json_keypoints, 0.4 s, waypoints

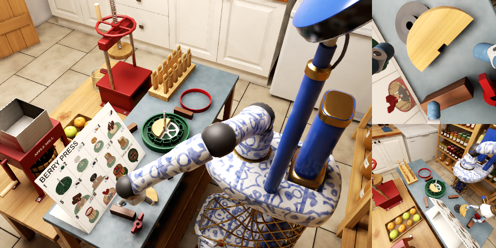R 390 347 87, 19 -36 -91, -42 81 -41, 98, tips 0 -57 147, 49 28 147, -49 28 147. Base. Camera -25 831 1164, 28 -62 -74, -91 -42 1
{"arm": {"points": [368.0, 390.7, 196.2, 415.1, 299.5, 110.5, 365.4, 395.1, 62.6], "thumb": [0.0, -57.4, 146.8], "index": [49.2, 28.2, 146.7], "middle": [-49.3, 28.1, 146.9]}, "base": [0.0, 0.0, 0.000]}

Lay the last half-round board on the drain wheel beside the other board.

{"arm": {"points": [369.1, 380.4, 181.4, 401.3, 280.5, 97.6, 367.5, 384.6, 47.2], "thumb": [0.0, -58.3, 146.7], "index": [50.6, 28.9, 146.6], "middle": [-50.7, 28.8, 146.7]}, "base": [0.1, 0.1, 0.000]}
